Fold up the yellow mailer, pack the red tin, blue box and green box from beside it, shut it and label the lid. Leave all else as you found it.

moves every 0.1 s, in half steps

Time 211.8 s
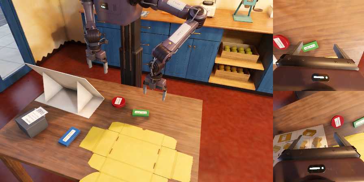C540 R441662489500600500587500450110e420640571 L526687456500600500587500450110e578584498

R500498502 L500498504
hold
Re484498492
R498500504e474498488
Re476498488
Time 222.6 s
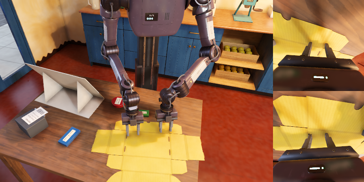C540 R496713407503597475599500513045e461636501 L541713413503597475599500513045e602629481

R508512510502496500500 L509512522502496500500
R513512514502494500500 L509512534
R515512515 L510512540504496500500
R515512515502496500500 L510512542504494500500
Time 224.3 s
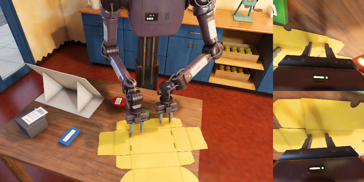C540 R501713410505597476598500522045e460636502 L543713430506597475597500523045e609629491

R502508506502500500500 L493508536504502502500e504500506
R486482511504502498500 L511482526508504504500e511500524
R467454515508504498500 L536454511512506506500
R441454522510506498500 L566454498514508509500
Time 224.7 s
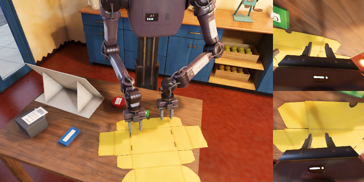C540 R498709412506598479598498521045e461635505 L546709433503598479598501520045e611629496

R417480531514506497500 L586482497519512513500
R407496535518508495500 L580510497518510511500
R409502531518508495500 L556528498514508509500e504498490
R431516525514506497500 L526534497508506506500
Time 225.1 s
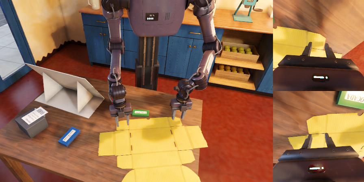C540 R480706419509599490599493515045e471634512 L561709432493599491599508513045e612630502

R455530518510506500500 L508532498504502502500
R476534511506504500500 L498524502
R494530504504502500500 L496514502
R500522502 L498508502500500500500
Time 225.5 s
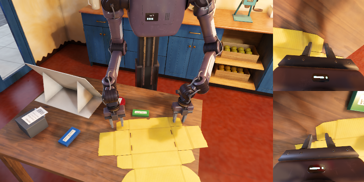C540 R474713421509599495599491512045e472635510 L562714432493600493599508512045e612630500

R502516500
hold
hold
hold
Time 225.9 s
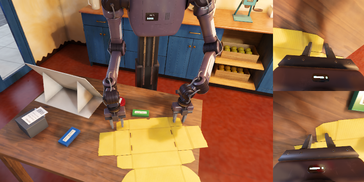C540 R474714421508600496599492512045e471635510 L562714432493600494599508512045e611630499

Re490502494
Re474502491
Re463502487
Re459500484
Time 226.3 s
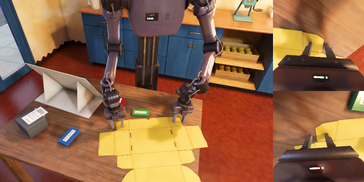C540 R474714421508600496599493511045e466635508 L562714432493600494599507512045e611630499

Re455498480
Re449498478
Re445496474
Re441492470
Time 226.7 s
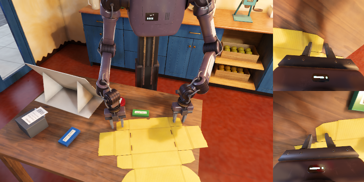C540 R474714421508600496599493511045e455635504 L562714432493600494599507512045e611630499

Re437488468
R502508498e435484464
Re432478461
Re432474459
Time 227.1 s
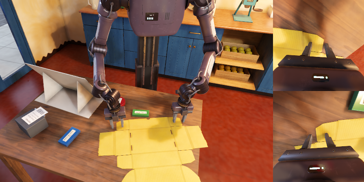C540 R474714421507600496599493511045e442631497 L562714432493600494599507512045e611630499

Re434470454
R506508500e444472460 L496508500
R520506505498502494500e473486483 L490506496500504502500
R532504511498504494500 L484504491500506504500
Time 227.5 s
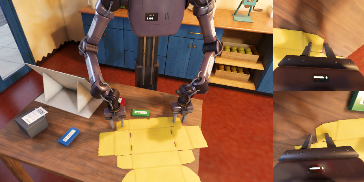C540 R474714421507600496599493510046e432627490 L562714432494600495599506511046e611630499

R538504513 L478502489
R528502511 L478500491
R520492507 L486490497496500502500
R520476507 L484476497494502506500
